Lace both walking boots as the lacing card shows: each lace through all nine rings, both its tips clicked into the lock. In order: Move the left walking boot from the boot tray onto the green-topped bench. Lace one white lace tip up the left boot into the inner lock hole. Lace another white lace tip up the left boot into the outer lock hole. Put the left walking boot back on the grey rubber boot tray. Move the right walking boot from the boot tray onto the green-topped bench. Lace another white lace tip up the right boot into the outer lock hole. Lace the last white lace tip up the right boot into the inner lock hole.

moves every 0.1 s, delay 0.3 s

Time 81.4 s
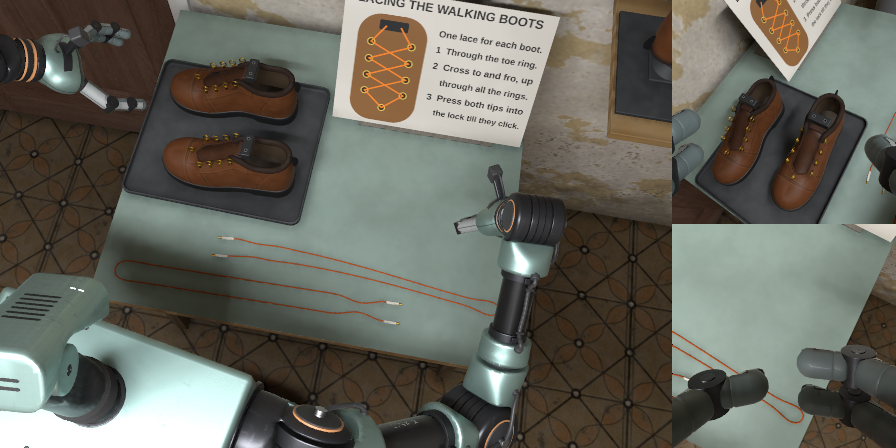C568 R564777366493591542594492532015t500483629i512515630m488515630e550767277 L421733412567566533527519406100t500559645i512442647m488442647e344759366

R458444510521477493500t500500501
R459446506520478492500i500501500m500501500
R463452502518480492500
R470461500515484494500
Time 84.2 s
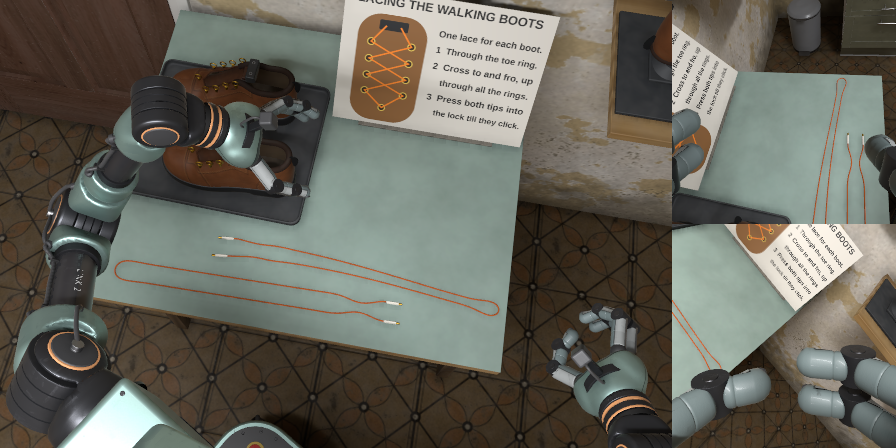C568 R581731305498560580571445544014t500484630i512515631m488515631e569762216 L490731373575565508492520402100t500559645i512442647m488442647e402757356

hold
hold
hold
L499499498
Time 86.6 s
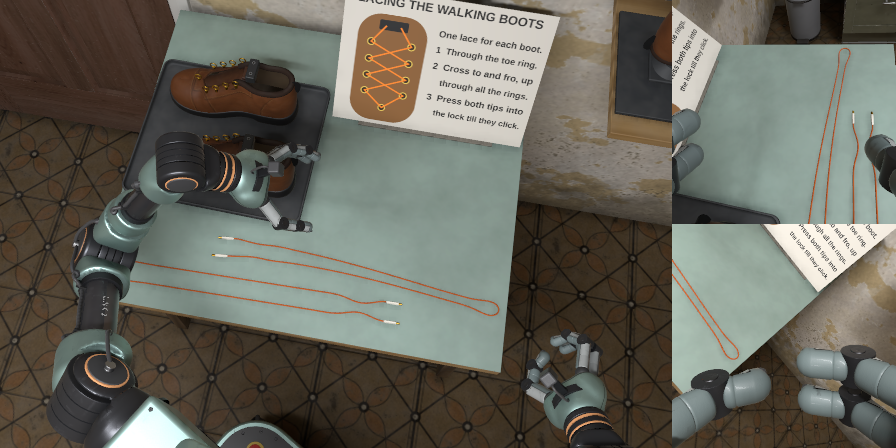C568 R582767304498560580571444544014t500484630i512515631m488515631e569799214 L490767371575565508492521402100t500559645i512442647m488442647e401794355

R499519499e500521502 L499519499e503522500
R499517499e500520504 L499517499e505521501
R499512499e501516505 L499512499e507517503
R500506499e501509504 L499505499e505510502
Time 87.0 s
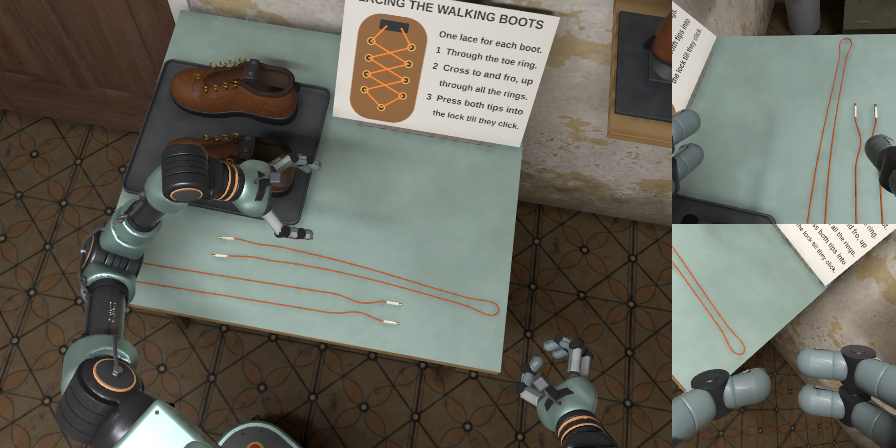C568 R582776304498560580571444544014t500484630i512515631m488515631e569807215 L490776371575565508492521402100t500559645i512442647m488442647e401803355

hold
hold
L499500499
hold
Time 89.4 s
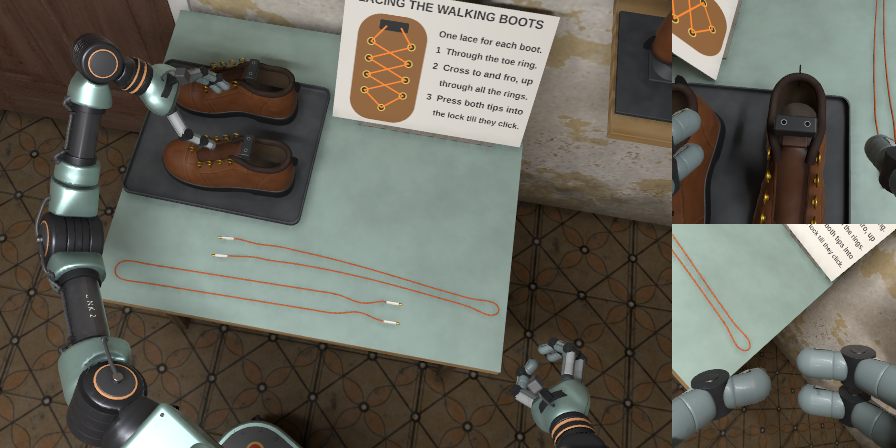C568 R582780304498560580571444544014t500484630i512515631m488515631e570811216 L448783419570571495485508401100t500559645i512442647m488442647e386787360

L501499499
hold
hold
hold
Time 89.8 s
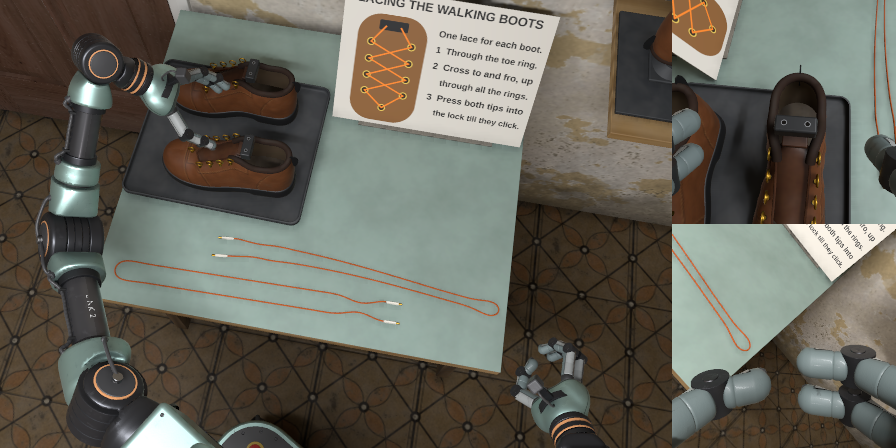C568 R582780304498560580571444544014t500484630i512515631m488515631e570811216 L448783419570572496485508401100t500559645i512442647m488442647e387787360

L501505498500501501500
L502513497499501502500
L503524497497502503500
L504533497497503504500
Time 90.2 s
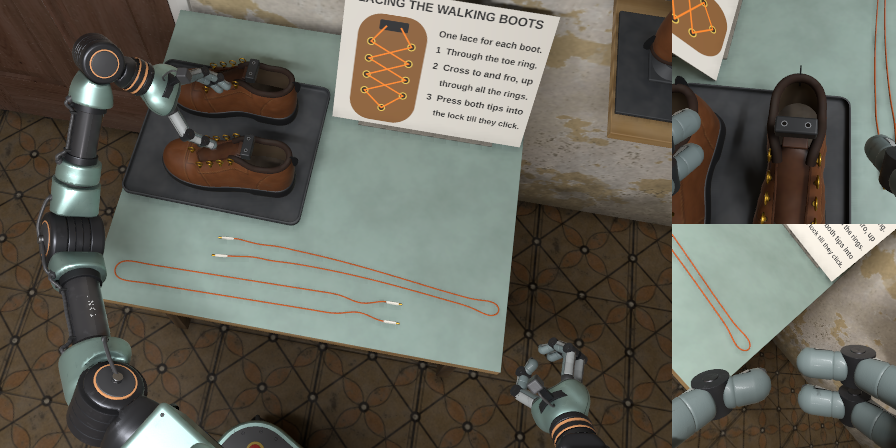C568 R582780304498560580571444544014t500484630i512515631m488515631e570811216 L448783419570572495485508401100t500559645i512442647m488442647e387787360

L505539497497504504500
L506540496497503504500
L505537497497502503500
L505534497
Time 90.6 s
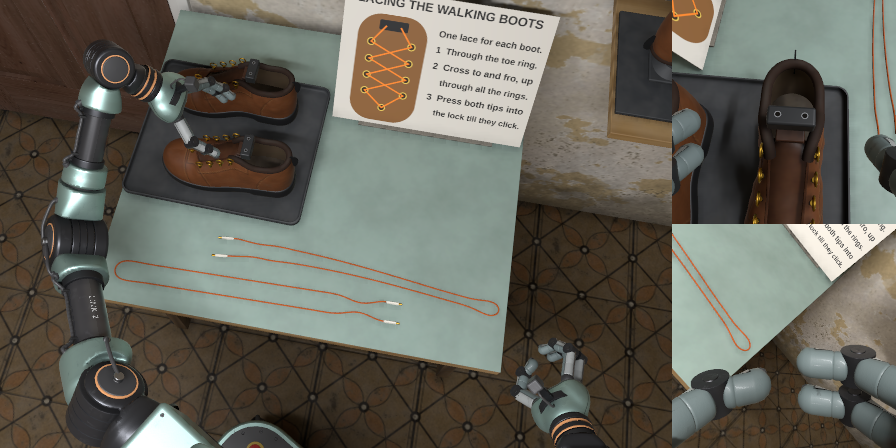C568 R582780304498560580571444544014t500484630i512515631m488515631e570811216 L449792419566574491482505402100t500559645i512442647m488442647e388790360

L504531497
L503528498
L502521498
L501513499
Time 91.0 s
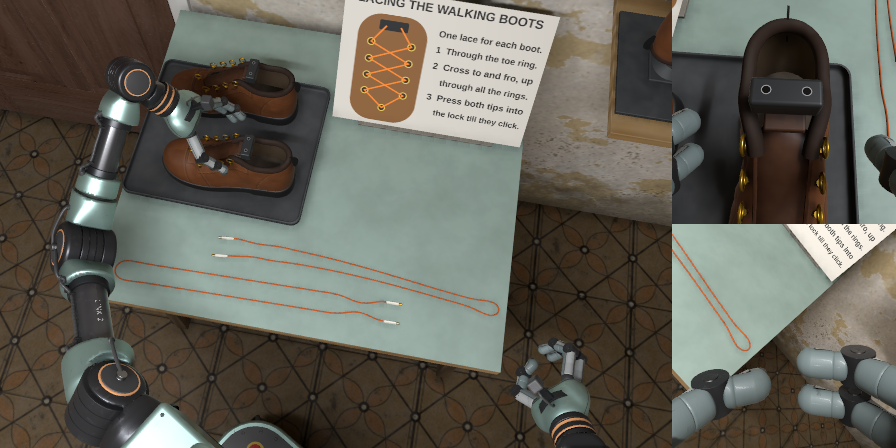C568 R582780304498560580571444544014t500484630i512515631m488515631e570811216 L452810418563576486479500402100t500559645i512442647m488442647e388798357

L501505499
hold
L500499498
Lt500495500i500504500m500504500
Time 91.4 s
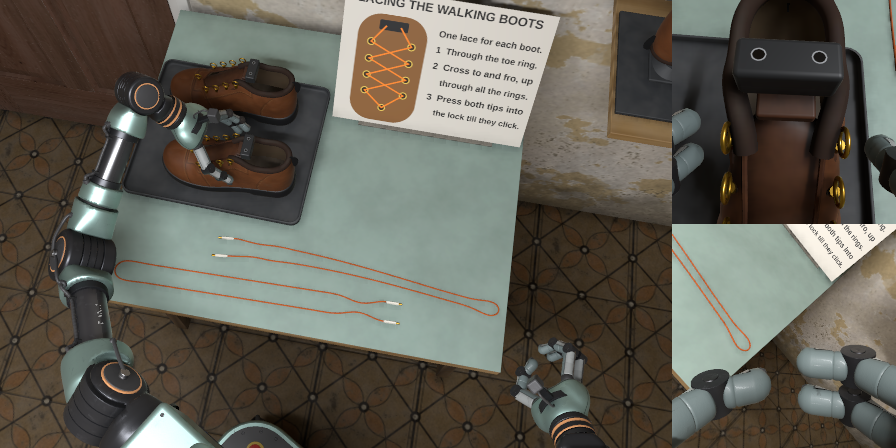C568 R582780304498560580571444544014t500484630i512515631m488515631e570811216 L452818417563577486479500402100t500559645i512442647m488442647e388800356

Lt500487500i500512500m500512500
Li500512500m500512500
Li500512500m500512500
Lt500496500i500512500m500512500
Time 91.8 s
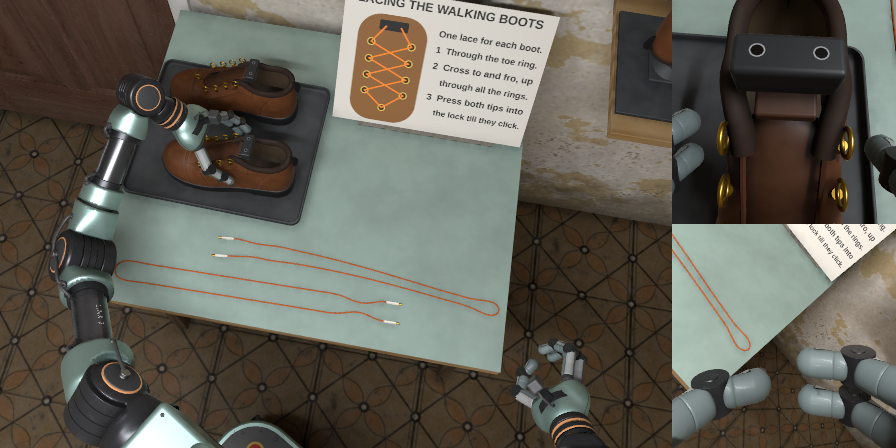C568 R582780304498560580571444544014t500484630i512515631m488515631e570811216 L453819417563577486479500402098t500558645i512443647m488443647e388800355

Lt500497500i500512500m500512500
Lt500495500i500505500m500501500
Lt500493500i500499500m500498500
Lt500498500i500505499m500505499
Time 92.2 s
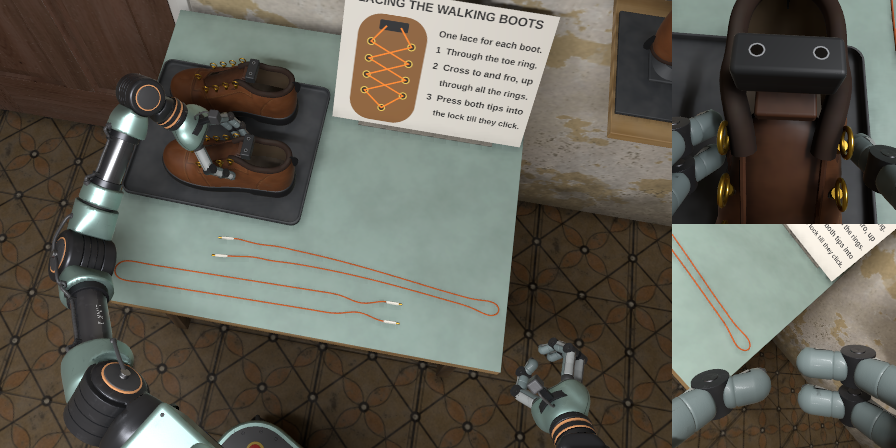C568 R582780304498560580571444544014t500484630i512515631m488515631e570811216 L452819417563577487479500402071t500546646i512459647m488458647e388800356

Lt500487499i500516498m500517498
Lt500476495i500525495m500526495
Lt500472494i500526495m500526495
Lt500469492i500528494m500528494
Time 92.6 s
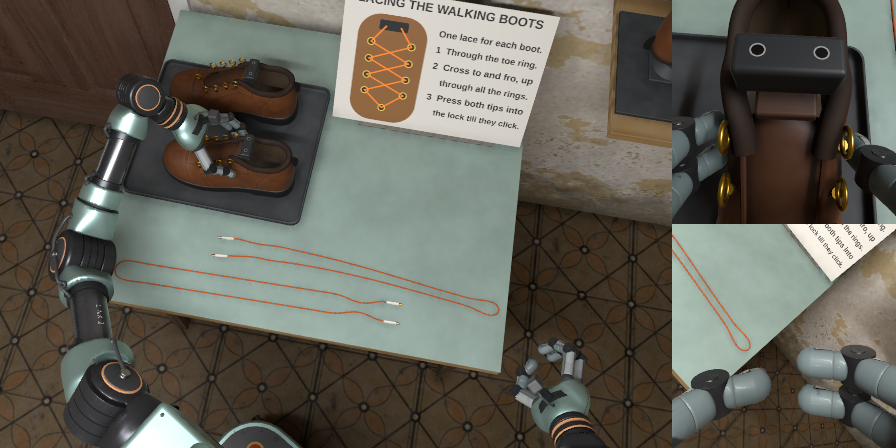C568 R581780304498560580571444544014t500484630i512515631m488515631e570811216 L452818417563577487479500402068t500543646i512459647m488458647e388800356

hold
hold
L500495498
L501491498
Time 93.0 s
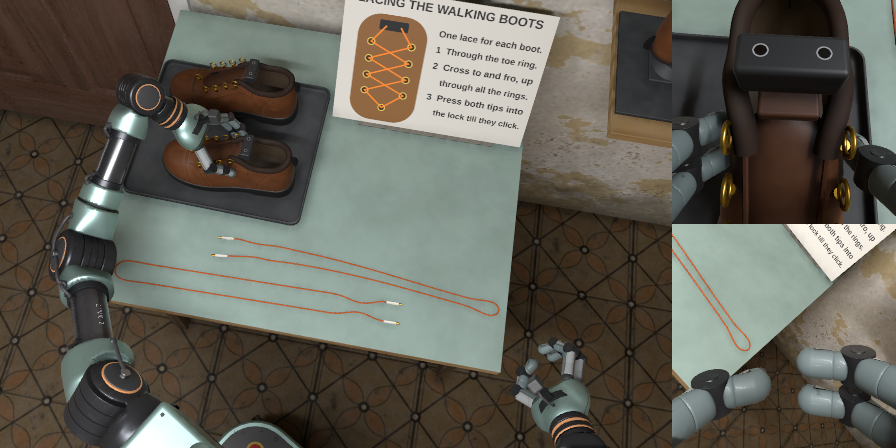C568 R582780304498560580571444544014t500484630i512515631m488515631e570811216 L453818417563577487479500402064t500542645i512462646m488461646e388800356

L506482497
L514474495500499500500
L527472492500496500500
L539476489501494500500
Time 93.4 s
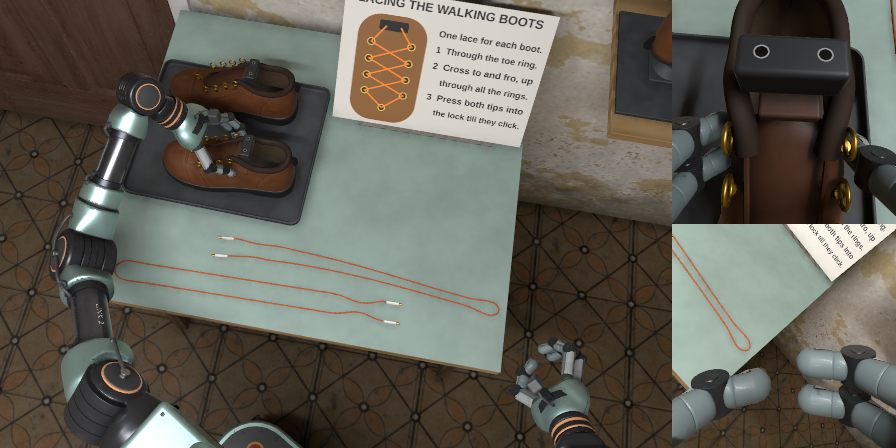C568 R581780304498560580571444544014t500484630i512515631m488515631e570811216 L453817417563577486479500402064t500543645i512462646m488461647e389800356

L549484487501491500500
L553491486500488500500
L555494485500484500500
L555496486500480500500
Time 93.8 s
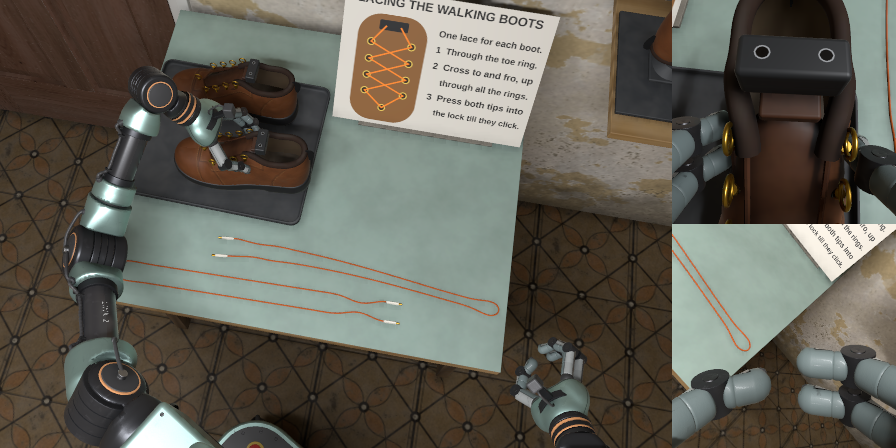C568 R582780304498560580571444544014t500484630i512515631m488515631e570811216 L465808414563577491485500401064t500543645i512462646m488462647e397802358

L556497486500477500500
L556497487500475500500
L556498489501473499500
L553498492501473499500
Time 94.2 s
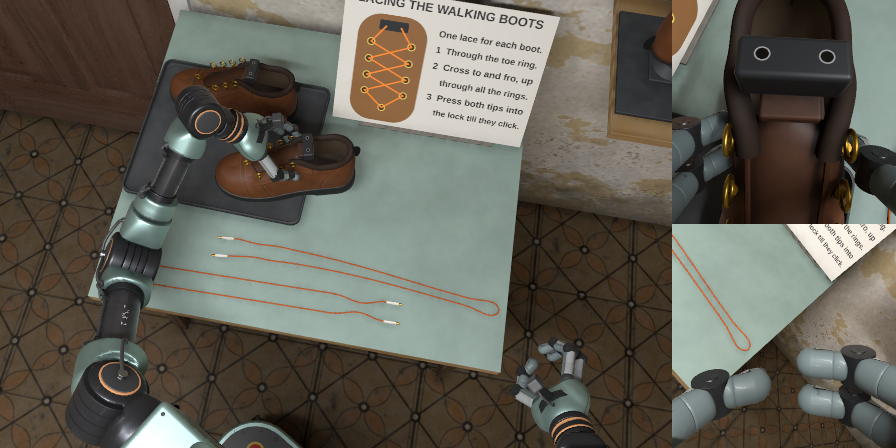C568 R582780304498560580571444544014t500484630i512515631m488515631e570811216 L488807408563577506510500401064t500543645i512463646m488462647e415812354

L553499494500472500500
L552498495500472500500
L552500496500473500500
L553501497500473500500
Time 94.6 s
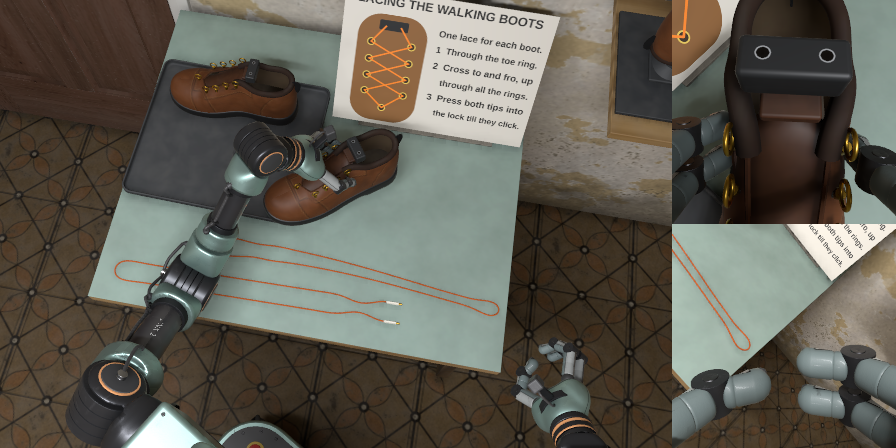C568 R582780304498560580571445544014t500484630i512515631m488515631e570811216 L509808404558576527542500409064t500543645i512463646m488462647e436818346

L553503498500473501500
L554504498501474501500
L548507498501478500500
L536510499501483500500
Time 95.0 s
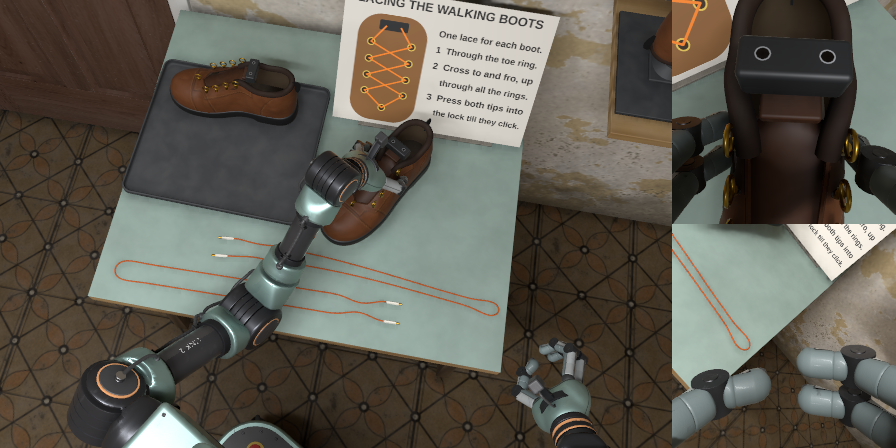C568 R582780304498560580571445544014t500484630i512515631m488515631e570811216 L533809402541577549577499436064t500543645i512463646m488462647e468811327

L521511500501490500500
L509509500501495500500
L500505501
hold
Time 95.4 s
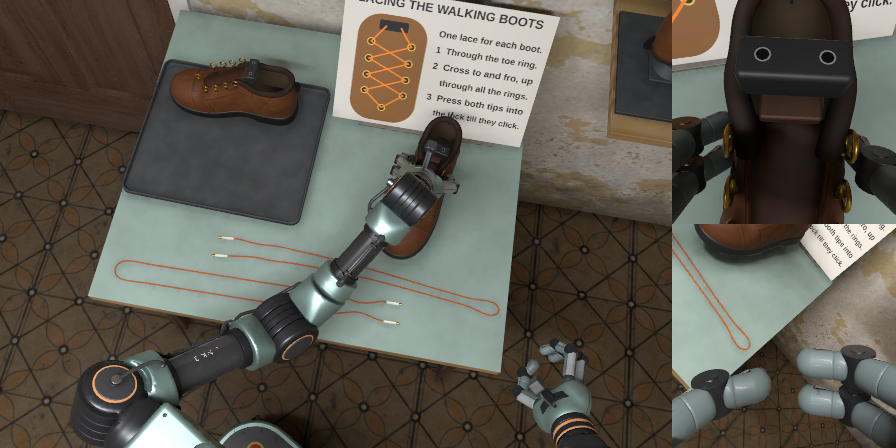C568 R582780304498560580571445544014t500484630i512515631m488515631e570811215 L552813401524577559592500462064t500543645i512463646m488462647e479799322

hold
hold
hold
hold
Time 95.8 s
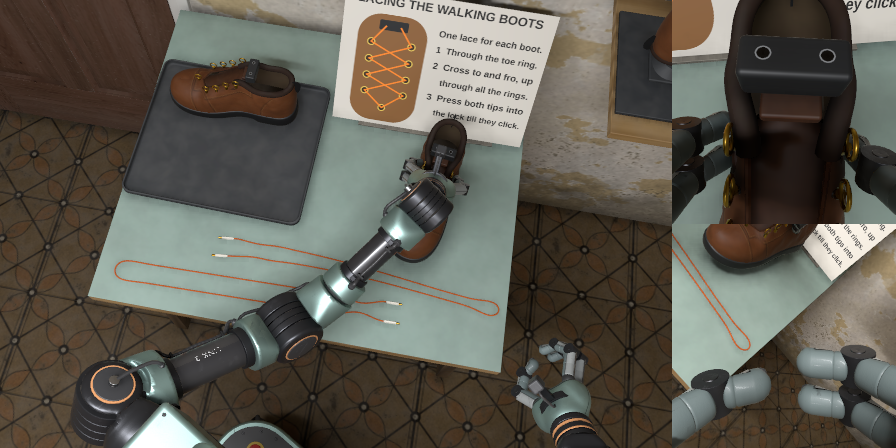C568 R582780304498560580571445544014t500484630i512515631m488515631e570811215 L553815401523576561593500464064t500543645i512463646m488462647e479799322

L497497500
L496497500
hold
hold
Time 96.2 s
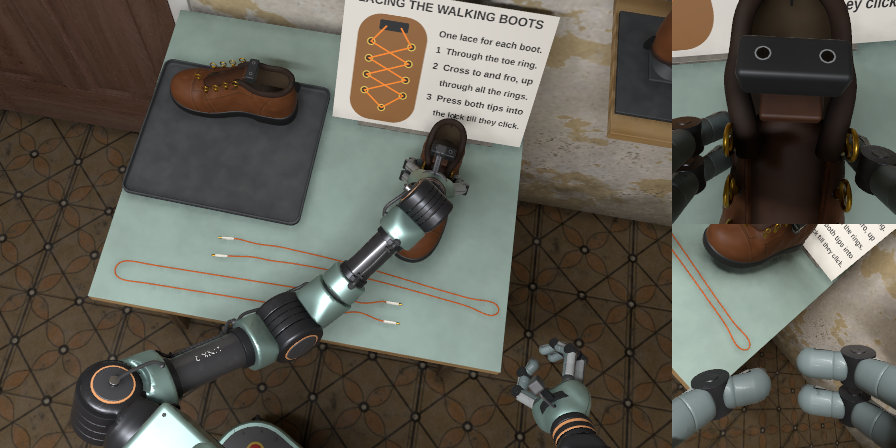C568 R582780304498560580571445544014t500484630i512515631m488515631e570811215 L553815401523576560593501464064t500543645i512463646m488462647e479799322

hold
L498498498
L498499498
L498502497499500500500
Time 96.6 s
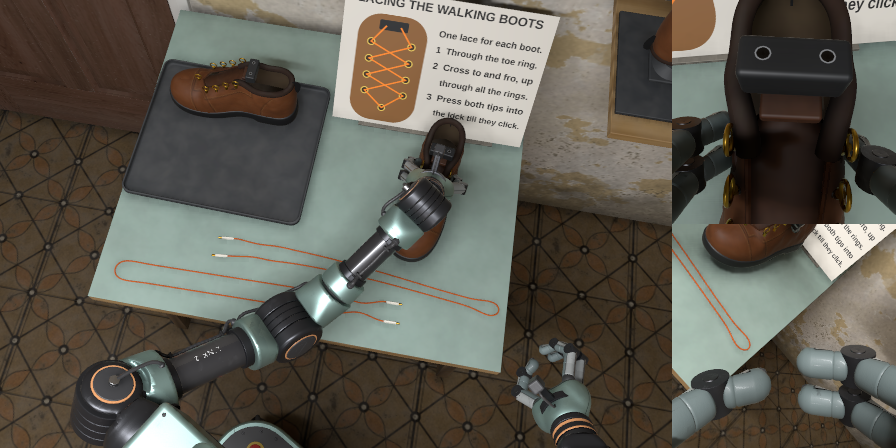C568 R582780304498560580571445544014t500484630i512515631m488515631e570811215 L552815402523576560593501464064t500543645i512463646m488462647e479799322

L498504497
L498506496
L498505496
L498503496
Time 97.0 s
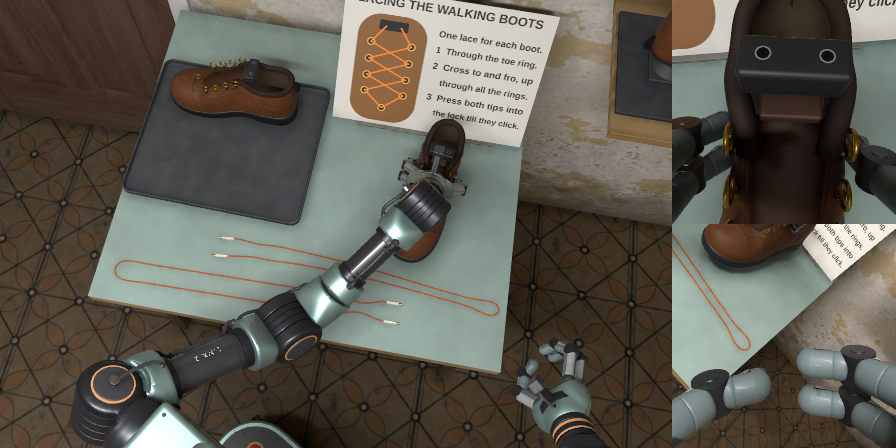C568 R582780304498560580571445544014t500484630i512515631m488515631e570811215 L552816401523577560593500464064t500543645i512463646m488462647e479800322

L498502498t500476496i500520496m500520496
Lt500492499i500507499m500507499
L498500499500500500500t500501500i500499500m500499500
Lt500502500i500498500m500498500
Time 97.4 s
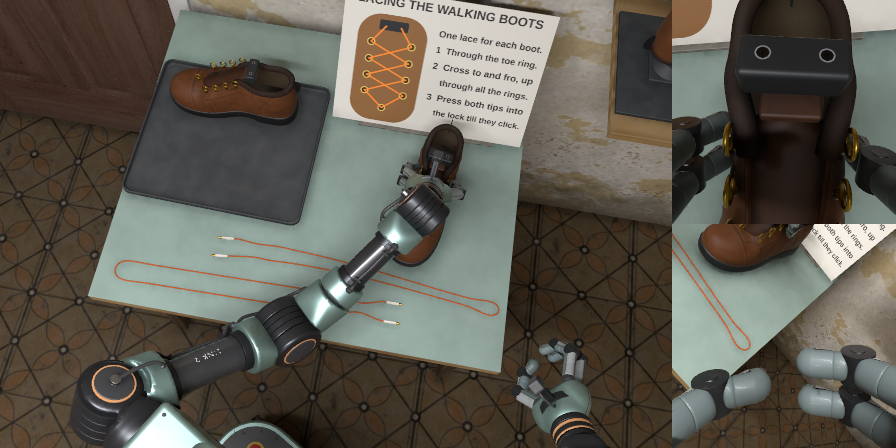C568 R582780304498560580571445544014t500484630i512515631m488515631e570811215 L552819400523577560593500464064t500543645i512463646m488462647e478802321

Lt500502500i500497500m500497500
Lt500503500i500496500m500496500
Lt500512500i500486500m500487500
Lt500512500i500485500m500485500
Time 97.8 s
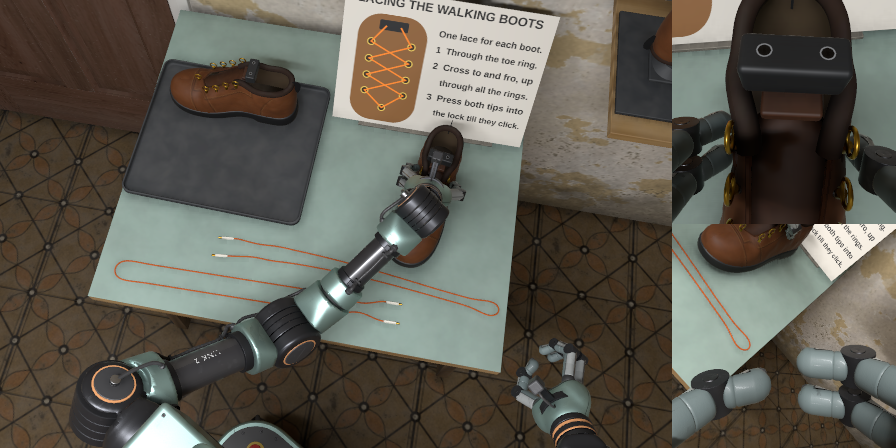C568 R582780304498560580571444544014t500484630i512515631m488515631e570811215 L552819400523576560593500464069t500546645i512461647m488460647e478802320

Lt500507500i500488500m500489500
hold
hold
hold
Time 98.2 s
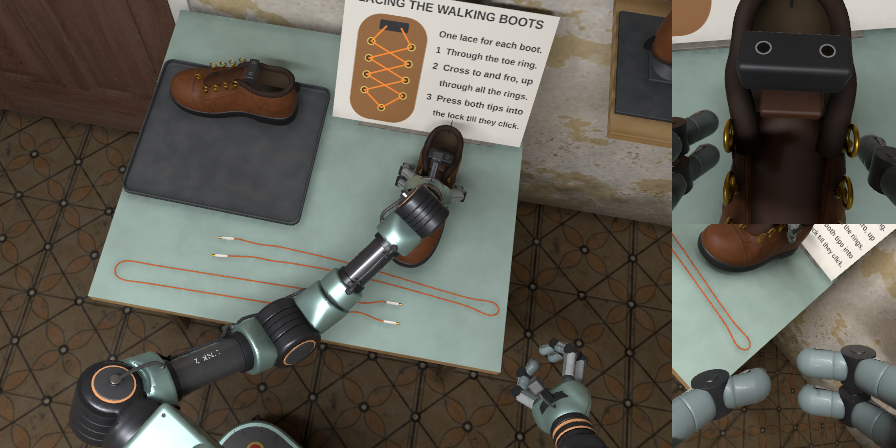C568 R582780304498560580571445544014t500484630i512515631m488515631e570811215 L552820400523577560593500464093t500557645i512448647m488447647e478802320

hold
hold
hold
hold
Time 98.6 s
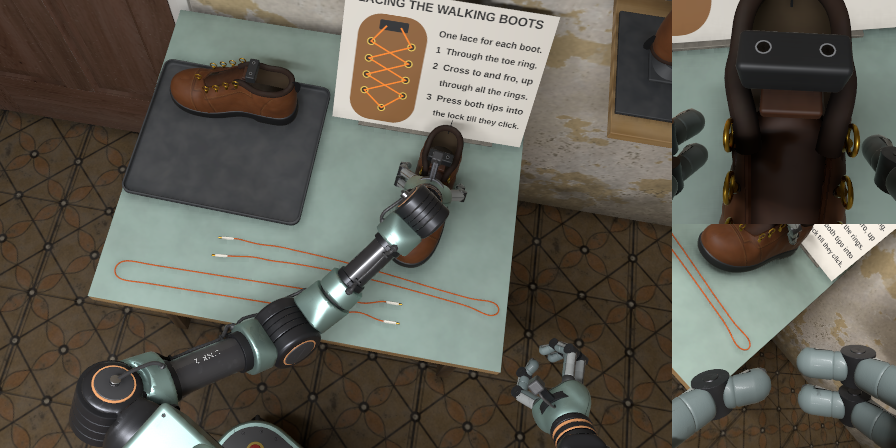C568 R582780304498560580571445544014t500484630i512515631m488515631e570811215 L552820400523577560593500464095t500557645i512444647m488445647e478802320

L498494499499500500500
L498487498498501500500
L498477498496501500500
L497470497494501500500
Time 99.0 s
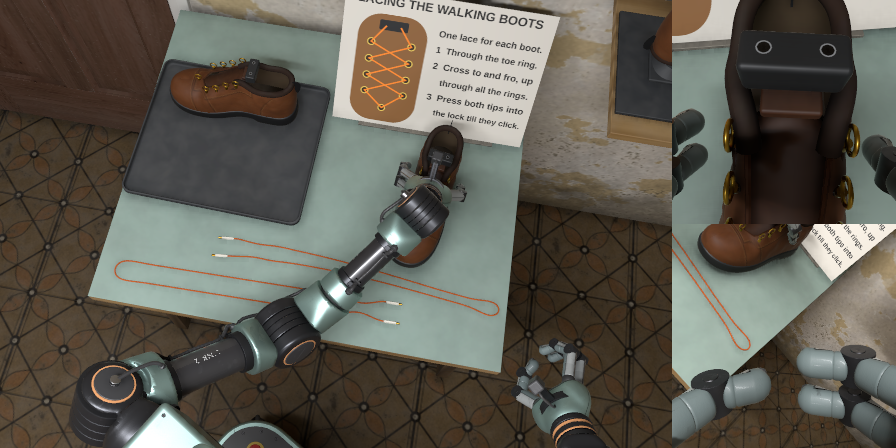C568 R582780304498560580571445544014t500484630i512515631m488515631e570811215 L552820400523577560593500464095t500557645i512444647m488445647e478802320

L497462496494501500500
L497460495495501499500
L497453493497501499500
L496452492
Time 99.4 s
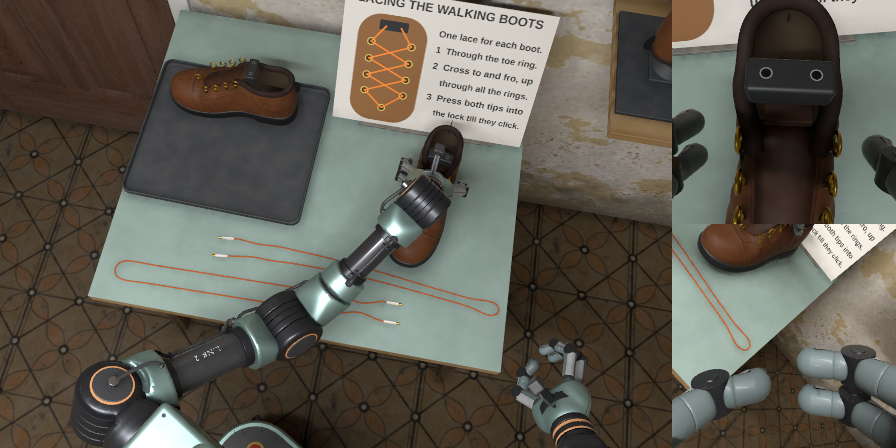C568 R582780304498560580571444544014t500484630i512515631m488515631e570811215 L552810399523580555593499463095t500557645i512444647m488445647e480795324

L496455492
L496462494501501499500
L497475496
L498487498
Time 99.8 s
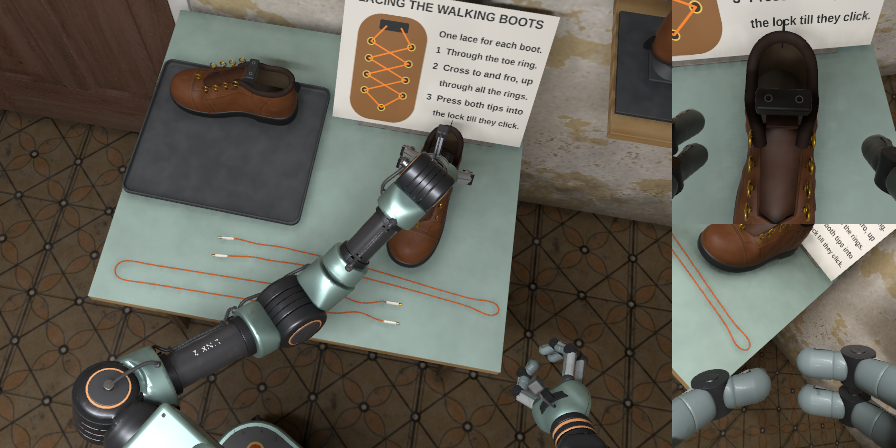C568 R582780304498560580571444544014t500484630i512515631m488515631e570811215 L551794397524582552592497462095t500557645i512444647m488445647e481787327

L499495499
hold
hold
hold
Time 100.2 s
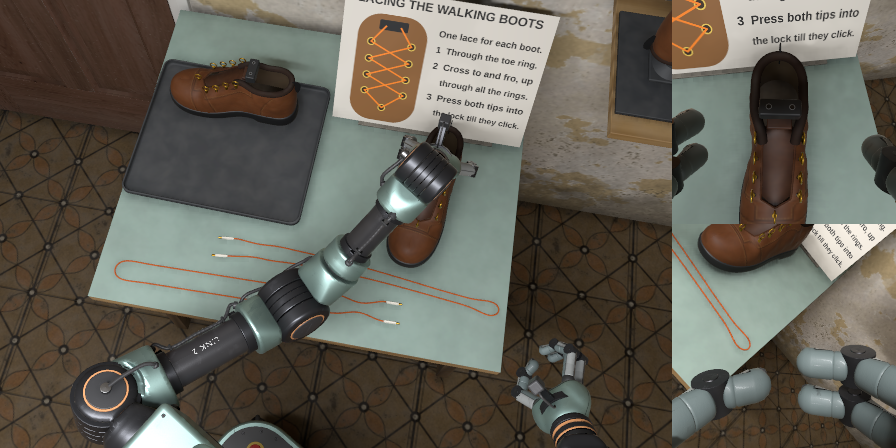C568 R582780304498560580571445544014t500484630i512515631m488515631e570811215 L550783395525581552592496461095t500557645i512444647m488445647e483782327

R499499500500496495500 L497501499499505499500t500492500i500504500m500503500
R499499500501492489500 L495503499497513497500t500485500i500511500m500511500
R498499500502485480500 L492504498495524494500i500512500m500511500
R498499500502479472500 L489502495494533491500t500493500i500511500m500511500
